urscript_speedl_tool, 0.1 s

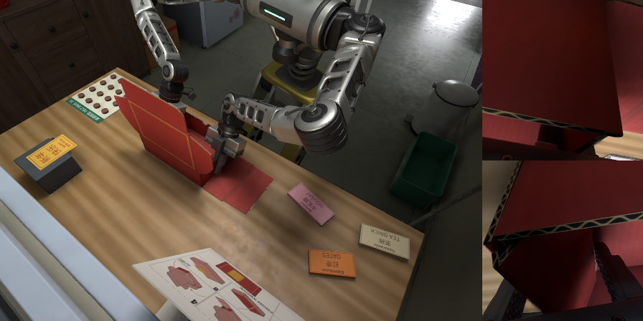R -258 666 631, -34 89 -32, 80 9 -59, 63. L -69 679 490, -30 86 -41, 80 0 -60, 2. Base. Camera 699, 1 79 61, 100 -1 0

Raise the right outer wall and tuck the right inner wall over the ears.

speedl(in_tool([0.000, 0.000, 0.000, 0.00, 0.00, 0.00]), a=5) # right
rq_move(111) # right
speedl(in_tool([0.000, 0.000, 0.000, 0.00, 0.00, 0.00]), a=5) # left
rq_move(255) # left
set_base([0.000, 0.000, 0.00])
